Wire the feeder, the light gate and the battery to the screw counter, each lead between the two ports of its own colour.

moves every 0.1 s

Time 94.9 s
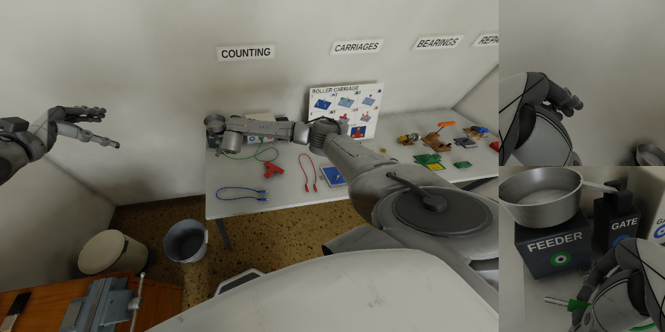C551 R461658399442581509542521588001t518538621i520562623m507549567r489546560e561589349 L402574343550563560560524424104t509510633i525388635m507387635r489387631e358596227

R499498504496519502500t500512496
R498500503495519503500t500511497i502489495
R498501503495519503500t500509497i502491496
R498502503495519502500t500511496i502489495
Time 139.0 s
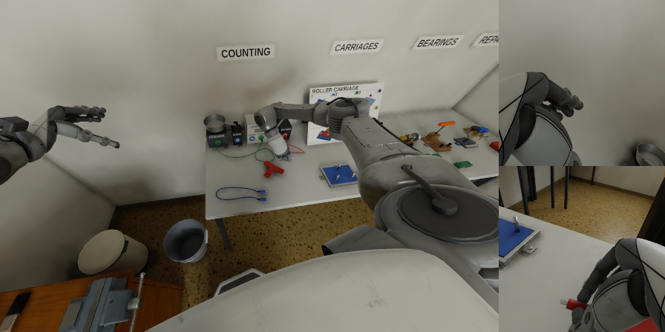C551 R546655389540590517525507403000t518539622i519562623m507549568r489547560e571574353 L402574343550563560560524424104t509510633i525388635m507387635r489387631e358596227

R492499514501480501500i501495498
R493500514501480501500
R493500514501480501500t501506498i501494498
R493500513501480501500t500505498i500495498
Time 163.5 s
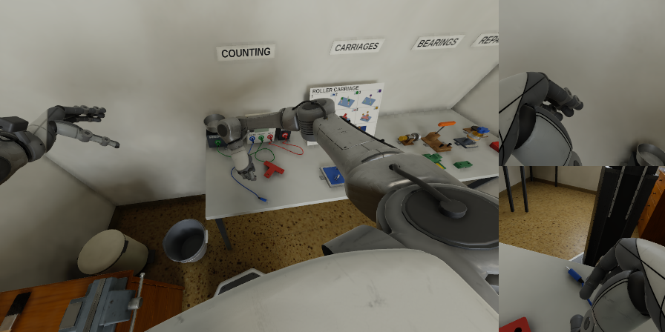C551 R505653362541591506509503400011t517531622i518570624m507547580r489543571e551577354 L402574343550563560560524424104t509510633i525388635m507387635r489387631e358596227

R502506476499520499500
R501506476499520500500
R501506477499519500500
R502505479499518500500
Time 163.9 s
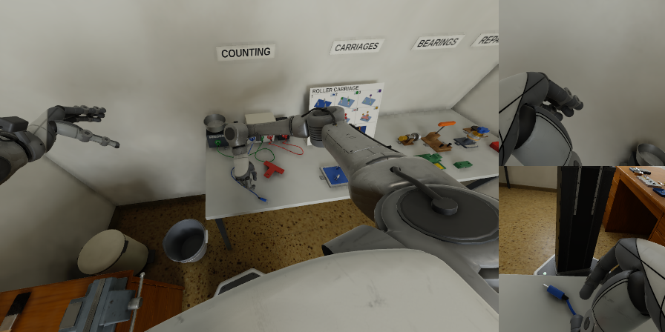C551 R505656351542590493480501402011t517531622i518570624m507547580r489543571e560581352 L402574343550563560560524424104t509510633i525388635m507387635r489387631e358596227

R502504482499515500500
R502503485499512500500
R501502489499509500500
R501502493500506500500
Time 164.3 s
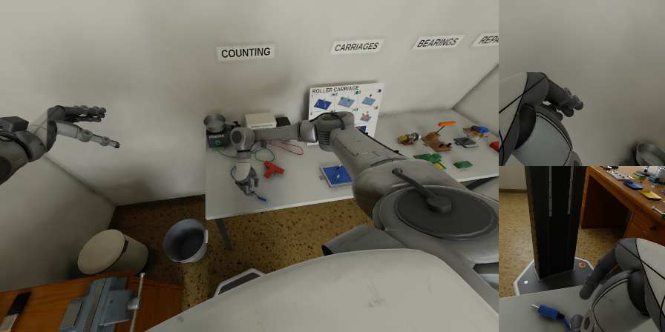C551 R506658344541590483461501408011t517531622i518570624m507547580r489543571e566584351 L402574343550563560560524424104t509510633i525388635m507387635r489387631e358596227

hold
R501500498
hold
R501499499
R501499499
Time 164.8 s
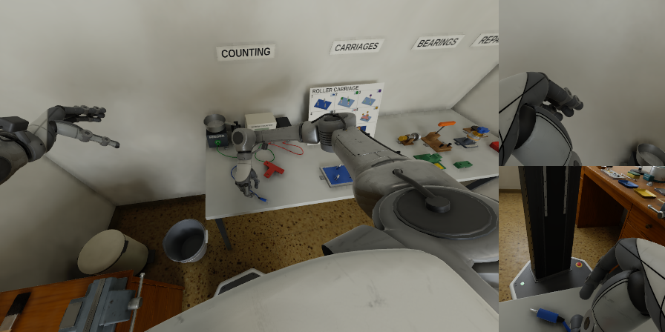C551 R506658343540590482458501409011t517531622i518570624m507547580r489543571e567584350 L402574343550563560560524424104t509510633i525388635m507387635r489387631e358596227

R505503497
R510507495500499500500
R516511492499498500500
R518513491
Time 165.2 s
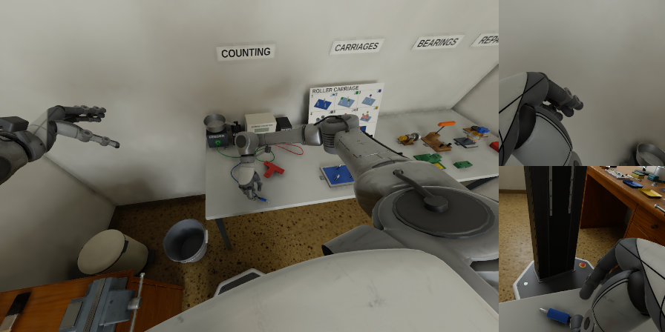C551 R510662340540590482459500409011t517531622i518570624m507547580r489543571e570585350 L402574343550563560560524424104t509510633i525388635m507387635r489387631e358596227

R516514492500499500500
R512514494500499500500
R508513495
R505512497t500501500i500498500
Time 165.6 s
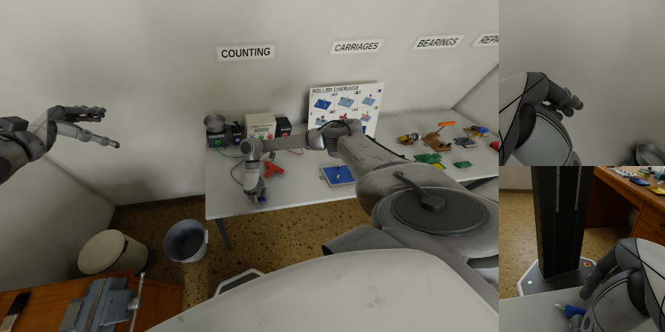C551 R514668338540590482460500408011t517531622i518570624m507547580r489543571e573588348 L401574343550563560560524424104t509510633i525388635m507387635r489387631e358596227

R503511498t500504500i500495500
R502509499i500495500
R501505499t501504501i501494500
Rt500504500
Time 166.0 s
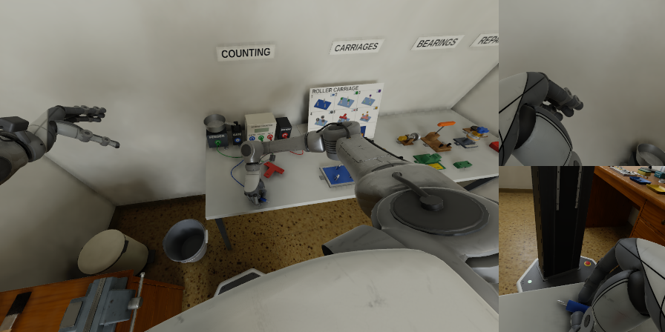C551 R515670338540590482460500408005t517535622i519565623m507547580r489543571e572590348 L402574343550563560560524424104t509510633i525388635m507387635r489387631e358596228

Rt500504500i500496500
Rt501504500i500496500
R502503499t500499501i500496501
Rt500503500i500497499m500500499r500501499
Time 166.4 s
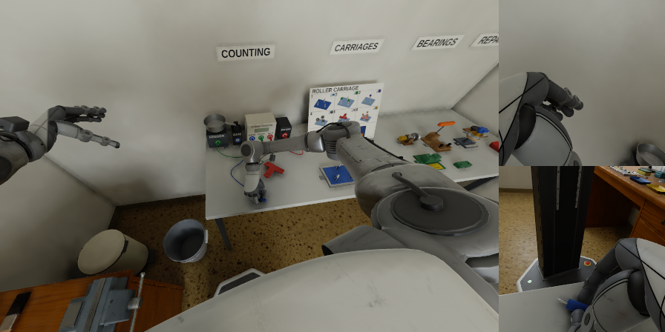C551 R515670338540590482460500408001t517537622i519561624m507547580r489543571e572590348 L401574343550563560560524424104t509510633i525388635m507387635r489387631e358596228

Rt500508497i501492496m500500497r500500497
Rt501513496i502489494m500500496
Rt501513496r500500497
Rt501512497m500500497r500500497
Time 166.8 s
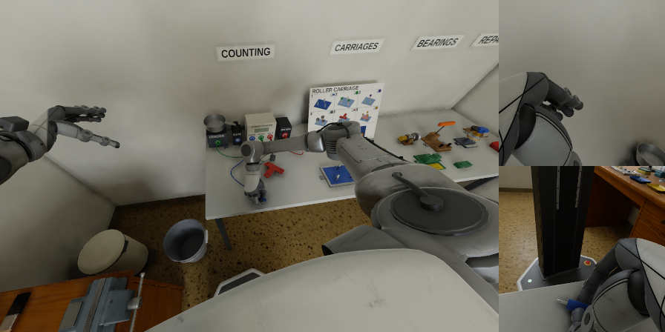C551 R515671338540590482460500408000t518538621i520560622m507547576r489543568e572590347 L401574343550563560560524424104t509510633i525388635m507387635r489387631e358596227

R502501499t501512497m500500497r500500497
R502494499t501511497m500500497r500500497
R501486499500499500500t501511497m500500497r500501497
R499481503500497501500t500509497i501491496m500500497r500501497
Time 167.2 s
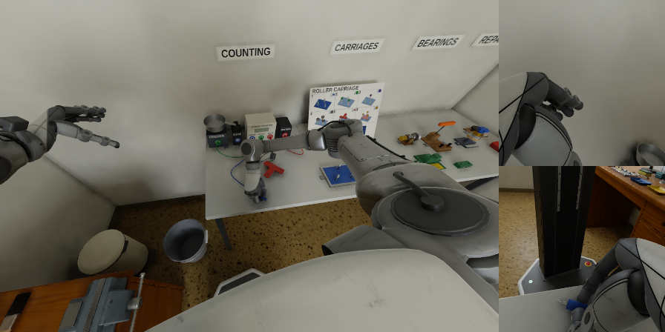C551 R515667338540590483461500408000t518539622i519561623m507547573r489544564e573588348 L401574343550563559560524424104t509510633i525388635m507387635r489387631e358596227

R497480508500495501500t500505498i501495498m500500497r500501497
R494484513501490500500t500504499i501496499m500500497
R492488517501484500500t500504499i501496498m500501497r500501498
R491491520501481501500t500505498
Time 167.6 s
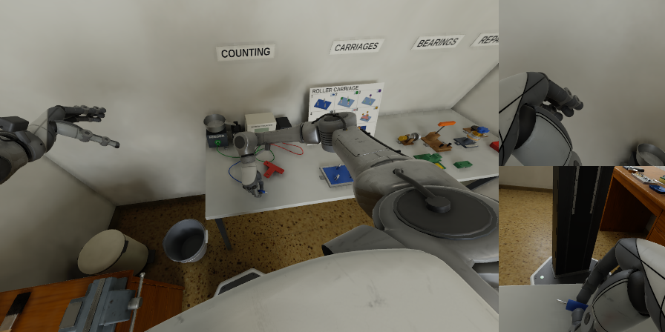C551 R513662344541590489474501403000t518538622i520561624m507547569r489545561e568584351 L401574343550563560560524424104t509510633i525388635m507387635r489387631e358596227

R491492521501481501500t500505498i500495497r500502499
R491492521502480501500t500506498i501494497m500501499
R491492521502480501500t500507497i501492496
R491492521502480500500t500509497i502491495
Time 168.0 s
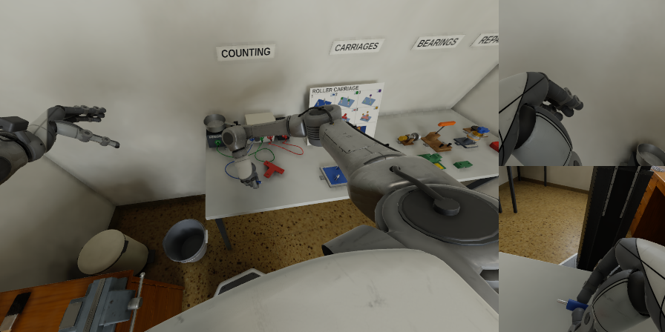C551 R508658355541591504506502400000t518539621i519561623m507549568r489547560e556580353 L402574343550563560560524424104t509510633i525388635m507387635r489387631e358596227

R491493521502480500500t500510497i502490495
R491493521501481501500t500511496i502489494
R492494522501481501500t500511496
R492495522502480501500t500512496i502488494
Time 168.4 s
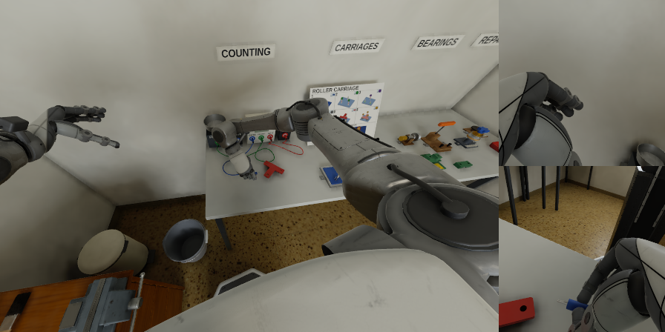C551 R504656365537592516533503406000t518539621i519561623m507549567r489547560e546576354 L402574343550563560560524424104t509510633i525388635m507387635r489387631e358596227

R492496522502480501500t500512496
R492496522502480501500t500512496
R492497522502480501500t500512496
R492497522502481501500t500512496
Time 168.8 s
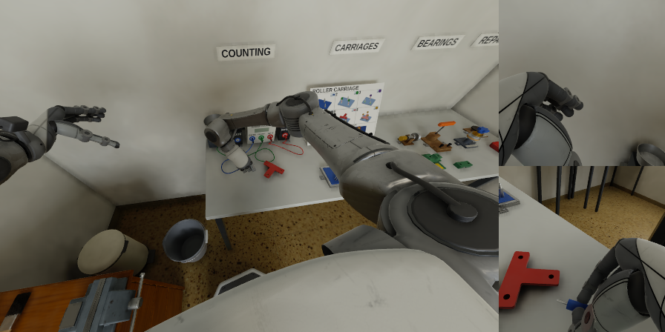C551 R500655375529592528559506419000t518540622i519561623m507549567r489547560e538572355 L402574343550563560560524424104t509510633i525388635m507387635r489387631e358596227

R492499522502481501500t500512496
R492500522502480501500t500511496
R493500522502480501500t500511496
R492500522502481502500t500511496
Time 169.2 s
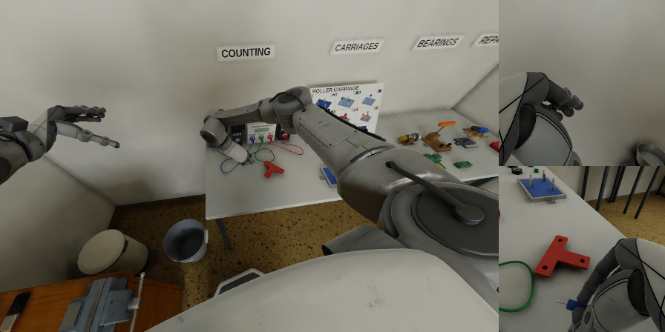C551 R496655385518591536579508439000t518540622i519561623m507549567r489547560e533569354 L402574343550563560560524424104t509510633i525388635m507387635r489387631e358596227

R493502522501481501500t500512496
R493502523501480501500t500512495
R493503523502480501500t500512495
R493503522502480502500t500511495
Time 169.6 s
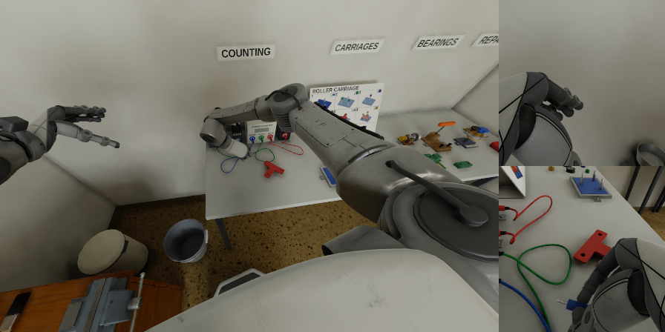C551 R492657395506591541593510464000t518540621i519561623m507549567r489547560e530566354 L402574343550563560560524424104t509510633i525388635m507387635r489387631e358596227

R493503522502481502500t500511496
R493503523502481501500t500511496
R493503523501481501500t500511496
R494504521501481502500t500511496
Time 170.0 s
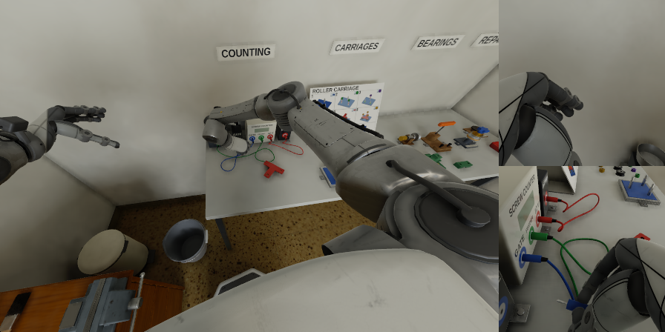C551 R487659405493591542599512491000t518540621i519561623m507549567r489547560e529565354 L402574343550563560560524424104t509510633i525388635m507387635r489387631e358596227

R496505520502482502500t500511496
R498506516502485501500t500511496
R499506513501489501500t500511496
R500504509501492501500t500511496
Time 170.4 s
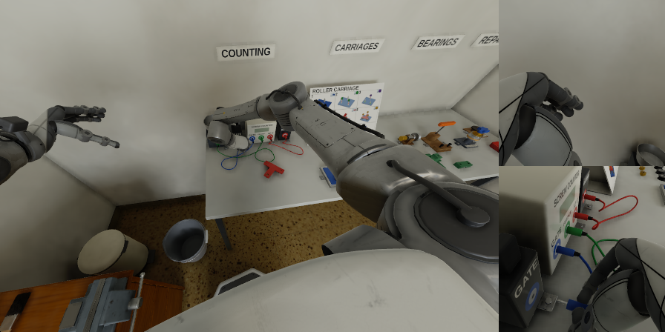C551 R485661412483590541598513511000t518540622i519561623m507549567r489547560e530566354 L402574343550563560560524424104t509510633i525388635m507387635r489387631e358596227

R501502505501495501500t499511496
R501501502500497501500t499507497i502492496
Rt499504499i501495498
R502499499t499504499
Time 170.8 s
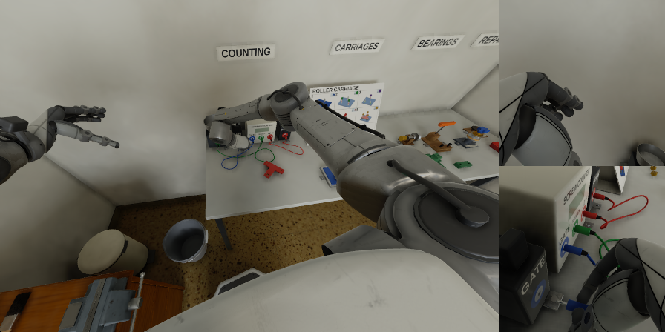C551 R485662413481590540598514515000t518539622i520561623m507549567r489547560e531566354 L402574343550563560560524424104t509510633i525388635m507387635r489387631e358596227

Rt499505499
R501499500t499505498
R501499504t499505498
R500499508t499505498
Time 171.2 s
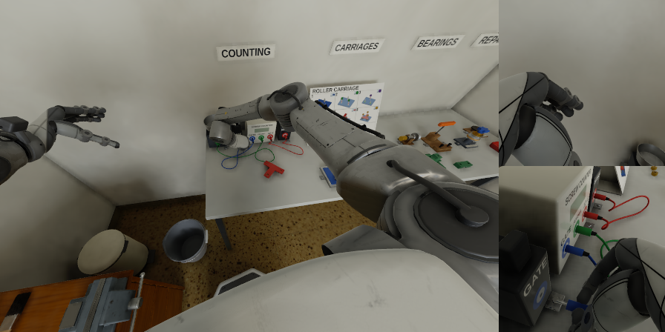C551 R485662414481590540598514515000t518539622i519561623m507549567r489547560e530566354 L402574343550563560560524424104t509510633i525388635m507387635r489387631e358596227

R500498510499500500500t499505498
R499498509t499505498
R500499507t499505498
R500499505t499505498
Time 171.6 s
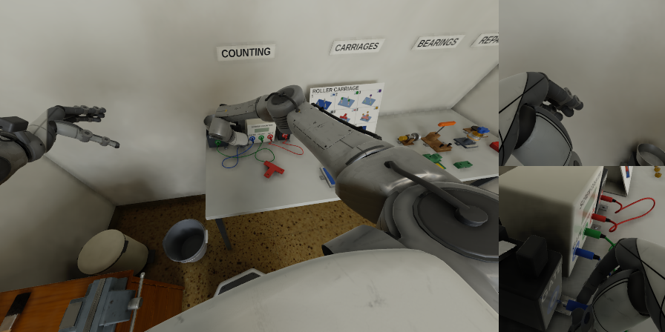C551 R485662418481590539598514515000t518539622i519561623m507549567r489547560e528568353 L402574343550563560560524424104t509510633i525388635m507387635r489387631e358596227

R501499504t499505498
R501499504t499505499
Rt499505499
Rt499505499
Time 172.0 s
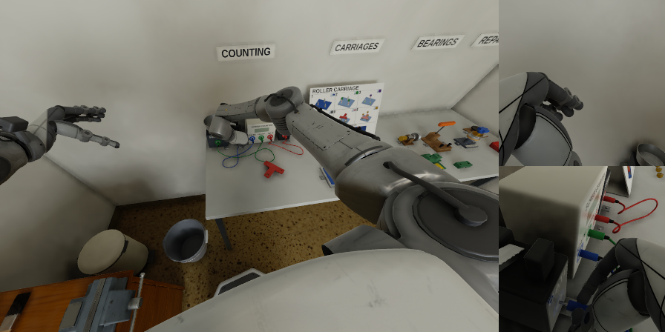C551 R484662420481590539598514515000t518539622i519561623m507549567r489547560e527568353 L402574343550563560560524424104t509510633i525388635m507387635r489387631e358596227

Rt499506498i501494498
Rt499506498
R501499500t499508497i501492496m500500501
R500499503t500515494i503486492m500499502r500499501
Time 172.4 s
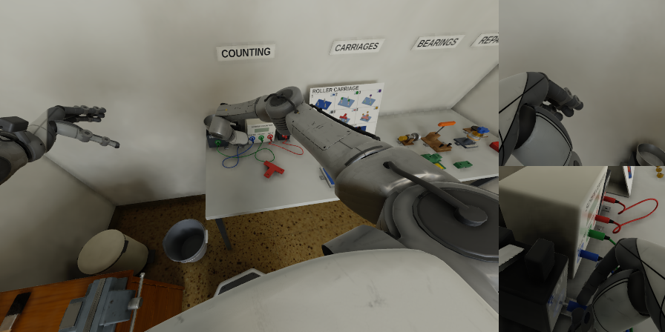C551 R484662420481590539598514515000t518539622i519560623m507549568r489547560e527568353 L402574343550563560560524424104t509510633i525388635m507387635r489387631e358596227

R500500505t501522490i504479487
R500500508t502527486i505476483r500500501
R500500509t502529484i503473480m500501499r500501500
R500499510t503531483i505472479r500501499
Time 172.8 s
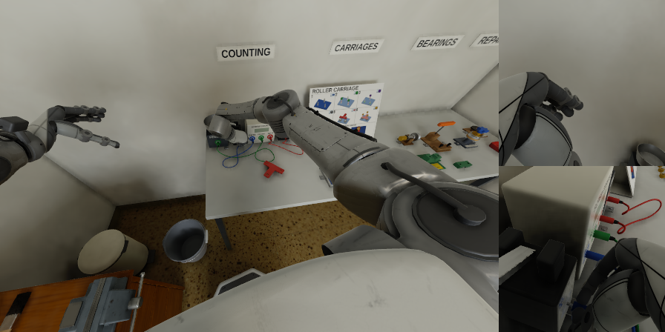C551 R484662422481590539598514515000t518540622i520560623m507548569r489546561e525570353 L402574343550563560560524424104t509510633i525388635m507387635r489387631e358596228

R501500509t503531483
R501500508t503531483i506473480
Rt503530484
Rt504531484
Rt504531484
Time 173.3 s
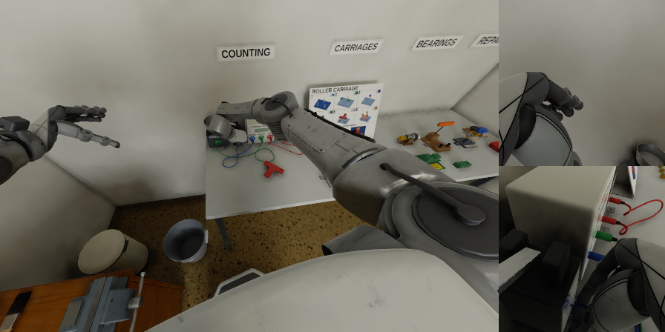C551 R483662424481590539598514515000t518540622i519559623m507549568r489547560e524571353 L402574343550563560560524424104t509510633i525388635m507387635r489387631e358596228

Rt504531484
Rt504531484
R502500501t504530484
R502499498t504530484
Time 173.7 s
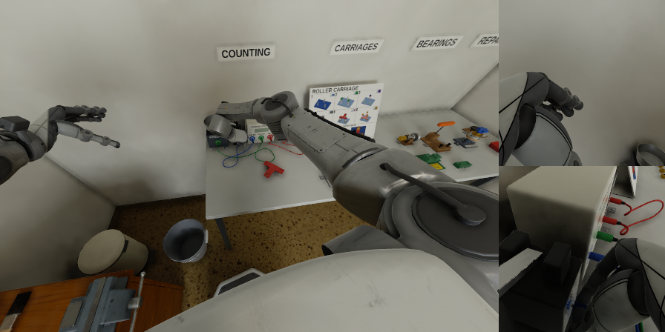C551 R483662424481590539598514515000t518540622i519559623m507549568r489547560e524571352 L402574343550563560560524424104t509510633i525388635m507387635r489387631e358596228

R502499497t504530483
Rt502522490i504479487
Rt500507498i501493497
Rt500499500i499500500
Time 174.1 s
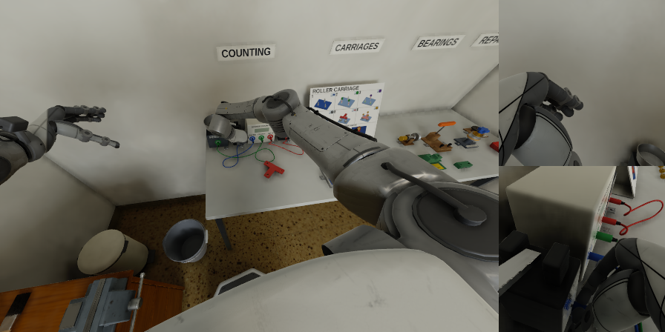C551 R484662423481590539598514515000t518540622i520560623m507549568r489547560e525570352 L402574343550563560560524424104t509510633i525388635m507387635r489387631e359596227

R502500498i500501500
Rt500499500i500501500
Rt500499500i500501500
Rt499497500i499504500
Rt499493500i499509500m500499504r500498504
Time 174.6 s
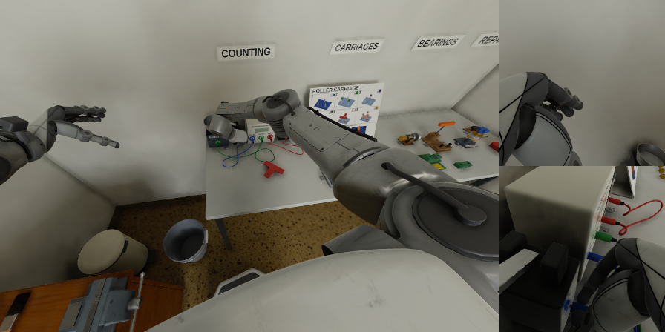C551 R484662423481590539598514515003t517537622i519562623m507549568r489547560e525570352 L402574343550563560560524424104t509510633i525388635m507387635r489387631e358596227

Rt499492499i499510500m500498507r500497507
Rt499495500i499506501m500498508r500497507
Rt500499500m500499507r500499506
Rt500502500i500499500m500500505r500500504
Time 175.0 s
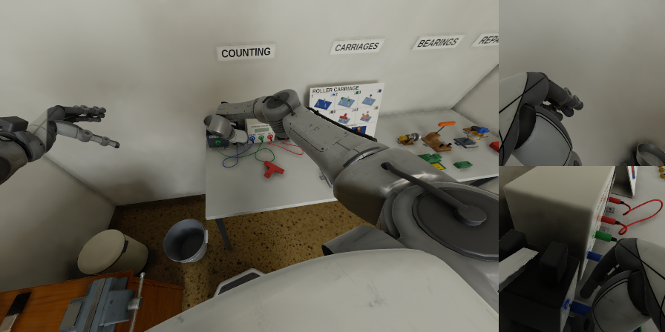C551 R484662423481590539598514515013t516530622i518571624m507547576r489543568e525570352 L402574343550563560560524424104t509510633i525388635m507387635r489387631e358596227

Rt500502500i500499500r500500503
Rm500501502r500500502
hold
R501499498m500500501
R502499493501500500500
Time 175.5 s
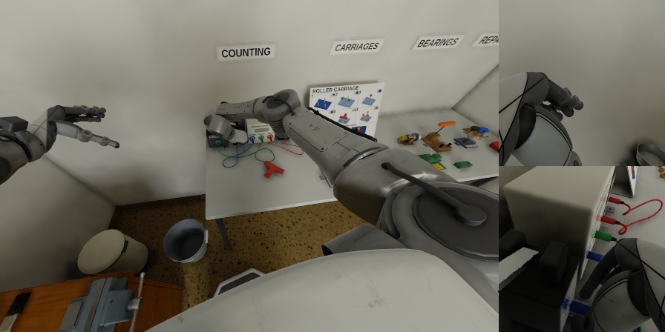C551 R484662422481590539598514515011t517532622i518570624m507547580r489544571e525570352 L402574343550563560560524424104t509510633i525388635m507387635r489387631e358596227

R503499488
R503500486502499500500
R503500488
R502499492
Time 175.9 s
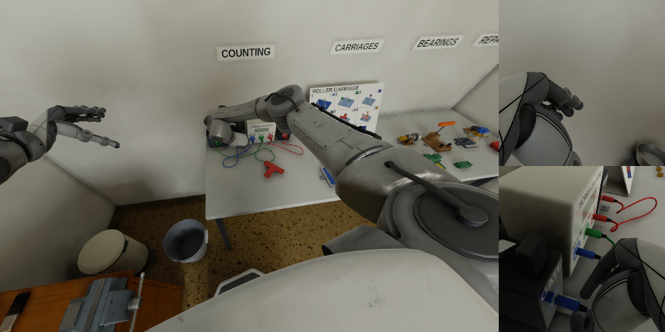C551 R484662418481589541598514516011t517532622i518570624m507547580r489544571e528567353 L402574343550563560560524424104t509510633i525388635m507387635r489387631e358596227

hold
hold
Rt500502500i500498500
Rt501504500i501495500
Rt501504500
